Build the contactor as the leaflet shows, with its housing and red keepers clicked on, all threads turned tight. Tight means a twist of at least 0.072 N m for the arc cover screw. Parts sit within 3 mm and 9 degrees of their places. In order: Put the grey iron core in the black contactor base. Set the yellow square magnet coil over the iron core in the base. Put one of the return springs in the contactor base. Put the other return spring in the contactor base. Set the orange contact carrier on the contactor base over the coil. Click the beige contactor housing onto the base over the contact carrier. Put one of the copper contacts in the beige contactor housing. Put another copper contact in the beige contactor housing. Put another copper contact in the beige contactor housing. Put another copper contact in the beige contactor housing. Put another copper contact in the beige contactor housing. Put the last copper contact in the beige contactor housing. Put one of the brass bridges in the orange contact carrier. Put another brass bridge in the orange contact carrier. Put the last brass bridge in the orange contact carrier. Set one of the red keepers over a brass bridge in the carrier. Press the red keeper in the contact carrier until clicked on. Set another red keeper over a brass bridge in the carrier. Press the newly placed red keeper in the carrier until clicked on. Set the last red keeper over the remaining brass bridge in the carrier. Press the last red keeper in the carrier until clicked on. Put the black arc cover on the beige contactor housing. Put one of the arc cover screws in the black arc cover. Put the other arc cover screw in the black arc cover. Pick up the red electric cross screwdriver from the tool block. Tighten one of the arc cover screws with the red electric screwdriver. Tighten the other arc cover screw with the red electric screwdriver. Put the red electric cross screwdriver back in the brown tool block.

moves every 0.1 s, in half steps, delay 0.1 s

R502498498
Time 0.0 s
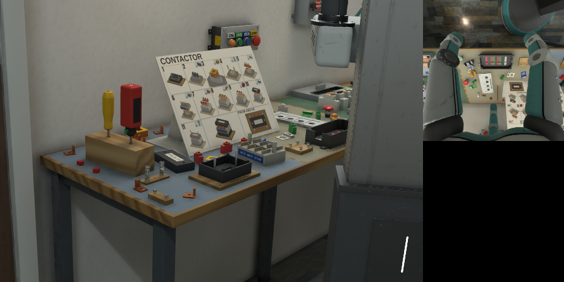C518 R625555682500600500401500514158t500410647i585472647m553573647r447573647l415472647e617424606

hold
Re499506494
R502496498e499512488
Re498518484
Re498522480
Re498526478
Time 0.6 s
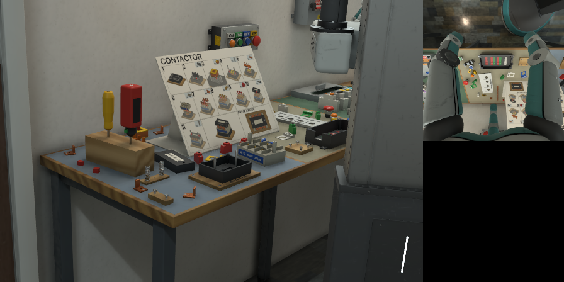C518 R625555682500600500401500514158t500410647i585472647m553573647r447573647l415472647e616428603

Re498530476
Re498532476
R502498498e498532478
Re498530480
Re498528482
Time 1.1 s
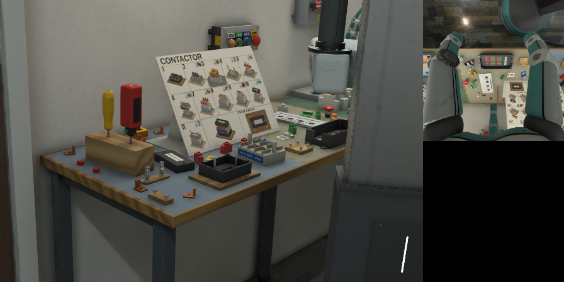C518 R625555682500600500401500514158t500410647i585472647m553573647r447573647l415472647e616435598

Re499524486
Re499518488
R502500498
hold
hold
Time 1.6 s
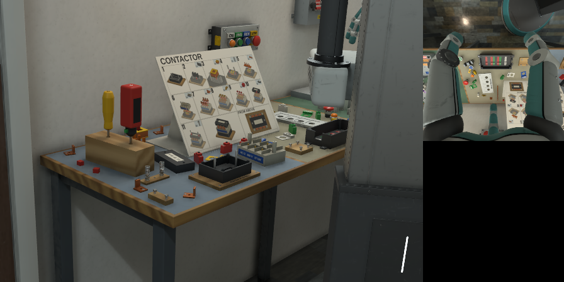C518 R625555682500600500401500514158t500410647i585472647m553573647r447573647l415472647e615440594

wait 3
Ri503499499l497499499
Ri512496494l488496494
Ri519494489l481494489
Ri516495490l484495490
Ri513496491l487496491
